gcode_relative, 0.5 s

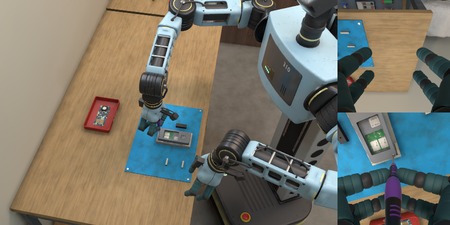R 515 -61 76, 0 0 -100, 75 67 0, 3, tips 18 -10 107, 19 9 107, -19 5 109, -19 -5 109. L 478 233 178, 31 -17 -94, 49 87 0, 58, tips 19 37 131, 19 -36 131, -19 -37 131, -19 36 131. Base. Camera 707 680 1135, -19 -59 -79, -95 31 0

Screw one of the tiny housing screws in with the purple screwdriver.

T1 G91 G1 X1.3 Y-0.7 Z-0.4 A0.0 B0.0 C0.0 S0.0
T2 G91 G1 X0.0 Y0.0 Z0.0 A0.0 B0.0 C0.0 S58.0
